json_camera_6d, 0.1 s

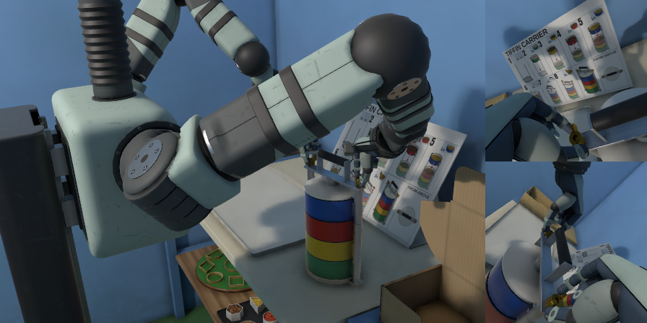R 234 32 980, -7 83 55, -7 -55 83, 9, tips 12 24 104, 13 55 106, 5 37 62, -8 34 55. L 152 -9 1100, 18 97 16, -57 24 -78, 9, tips 13 -24 105, 13 -55 106, 6 -36 63, -8 -34 55. Base. Camera 654, -6 -93 -36
{"right": {"position": [0.234, 0.032, 0.980], "rotation": [-0.995, -0.018, -0.098, -0.072, -0.552, 0.831], "gripper": 0.009, "thumb": [0.012, 0.024, 0.104], "index": [0.013, 0.055, 0.106], "middle": [0.005, 0.037, 0.062], "ring": [-0.008, 0.034, 0.055]}, "left": {"position": [0.152, -0.009, 1.100], "rotation": [0.797, -0.049, -0.601, -0.575, 0.241, -0.782], "gripper": 0.009, "thumb": [0.013, -0.024, 0.105], "index": [0.013, -0.055, 0.106], "middle": [0.006, -0.036, 0.063], "ring": [-0.008, -0.034, 0.055]}, "base": [0.000, 0.000, 0.000]}

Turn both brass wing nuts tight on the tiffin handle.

{"right": {"position": [0.234, 0.032, 0.981], "rotation": [-0.979, -0.163, 0.119, 0.188, -0.527, 0.829], "gripper": 0.009, "thumb": [0.012, 0.024, 0.105], "index": [0.013, 0.054, 0.106], "middle": [0.005, 0.036, 0.063], "ring": [-0.008, 0.034, 0.056]}, "left": {"position": [0.152, -0.010, 1.101], "rotation": [0.622, 0.015, -0.783, -0.761, 0.250, -0.599], "gripper": 0.008, "thumb": [0.011, -0.024, 0.105], "index": [0.013, -0.054, 0.105], "middle": [0.006, -0.036, 0.063], "ring": [-0.008, -0.034, 0.056]}, "base": [0.000, 0.000, 0.000]}
